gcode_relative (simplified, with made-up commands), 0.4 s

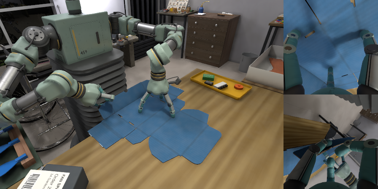R 353 -96 48, 2 72 -69, 3 69 72, 13, tips 0 -5 149, 16 10 108, -17 10 108. L 512 53 14, 0 0 -100, 100 0 0, 142, tips 0 83 146, 73 -42 146, -71 -42 146. Base. Camera 904 -400 485, -61 56 -56, 70 72 -5

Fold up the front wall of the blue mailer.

T1 G91 G1 X47.5 Y1.5 Z1.6 A-10.4 B0.5 C-1.8 S11.6
T1 M100 (thumb) 0.0 3.1 -1.6
T2 G91 G1 X0.3 Y0.0 Z-0.2 A0.0 B0.0 C0.0 S134.7
T2 M100 (thumb) 0.0 -1.2 0.5
T2 M100 (index) -0.9 0.1 0.5
T2 M100 (middle) -0.1 1.1 0.0
